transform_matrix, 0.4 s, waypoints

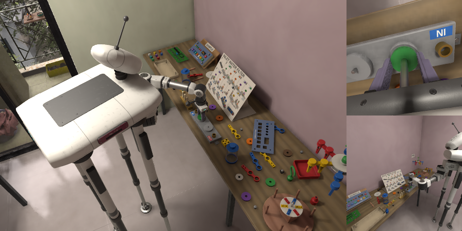R 648 4 57, 1 1 -100, 31 95 1, 45. Base. Camera -228 -920 1334, 41 58 -70, 76 -65 -10
matrix: -0.951 0.308 0.006 0.648 0.308 0.951 0.007 0.004 -0.004 0.008 -1.000 0.057; gripper: 0.045
base: 0.000 0.000 0.000

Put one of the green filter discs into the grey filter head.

matrix: -0.951 0.308 0.006 0.648 0.308 0.951 0.008 0.004 -0.003 0.009 -1.000 0.059; gripper: 0.064
